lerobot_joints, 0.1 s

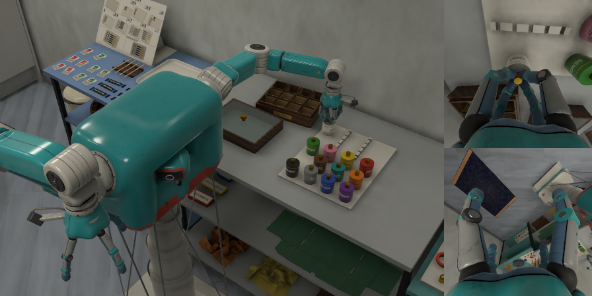R joints 9 147 3 85 -34 103 92, 309 -459 1306, 0 0 -100, 0 100 0, 126, tips 0 -73 123, 72 0 123, 0 72 123, -72 0 123. L joints -24 75 24 87 -102 88 -58, 246 693 879, 0 0 -100, 75 -67 0, 11, tips 0 13 123, 12 0 123, 0 -11 123, -11 0 123. Torso joints 453. Base. Camera 916 -810 2109, -48 59 -65, 80 60 -3
{"right_j1.pos": 8.6, "right_j2.pos": 146.6, "right_j3.pos": 2.7, "right_j4.pos": 85.1, "right_j5.pos": -33.5, "right_j6.pos": 102.5, "right_j7.pos": 92.1, "right_grip.pos": 100, "right_thumb_x.pos": 0.0, "right_thumb_y.pos": -72.6, "right_thumb_z.pos": 123.2, "right_index_x.pos": 72.4, "right_index_y.pos": 0.0, "right_index_z.pos": 123.3, "right_middle_x.pos": 0.0, "right_middle_y.pos": 72.4, "right_middle_z.pos": 123.3, "right_ring_x.pos": -72.4, "right_ring_y.pos": 0.0, "right_ring_z.pos": 123.3, "left_j1.pos": -24.1, "left_j2.pos": 75.0, "left_j3.pos": 23.9, "left_j4.pos": 87.1, "left_j5.pos": -102.3, "left_j6.pos": 88.3, "left_j7.pos": -57.6, "left_grip.pos": 8, "left_thumb_x.pos": 0.0, "left_thumb_y.pos": 12.6, "left_thumb_z.pos": 122.8, "left_index_x.pos": 12.5, "left_index_y.pos": 0.0, "left_index_z.pos": 122.9, "left_middle_x.pos": 0.0, "left_middle_y.pos": -11.3, "left_middle_z.pos": 122.7, "left_ring_x.pos": -11.4, "left_ring_y.pos": 0.0, "left_ring_z.pos": 122.8, "t1.pos": 452.7, "forward.pos": 0.0, "left.pos": 0.0, "turn_left.pos": 0.0}

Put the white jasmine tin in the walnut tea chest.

{"right_j1.pos": 8.6, "right_j2.pos": 146.6, "right_j3.pos": 2.6, "right_j4.pos": 85.2, "right_j5.pos": -33.5, "right_j6.pos": 102.5, "right_j7.pos": 92.1, "right_grip.pos": 100, "right_thumb_x.pos": 0.0, "right_thumb_y.pos": -72.5, "right_thumb_z.pos": 123.2, "right_index_x.pos": 72.3, "right_index_y.pos": 0.0, "right_index_z.pos": 123.3, "right_middle_x.pos": 0.0, "right_middle_y.pos": 72.3, "right_middle_z.pos": 123.3, "right_ring_x.pos": -72.3, "right_ring_y.pos": 0.0, "right_ring_z.pos": 123.3, "left_j1.pos": -25.8, "left_j2.pos": 76.6, "left_j3.pos": 27.2, "left_j4.pos": 88.1, "left_j5.pos": -100.5, "left_j6.pos": 90.3, "left_j7.pos": -57.0, "left_grip.pos": 0, "left_thumb_x.pos": 0.0, "left_thumb_y.pos": 0.3, "left_thumb_z.pos": 115.8, "left_index_x.pos": -6.8, "left_index_y.pos": 0.0, "left_index_z.pos": 111.4, "left_middle_x.pos": 0.0, "left_middle_y.pos": 7.1, "left_middle_z.pos": 111.3, "left_ring_x.pos": 7.7, "left_ring_y.pos": 0.0, "left_ring_z.pos": 111.1, "t1.pos": 452.8, "forward.pos": 0.1, "left.pos": 0.1, "turn_left.pos": 0.0}
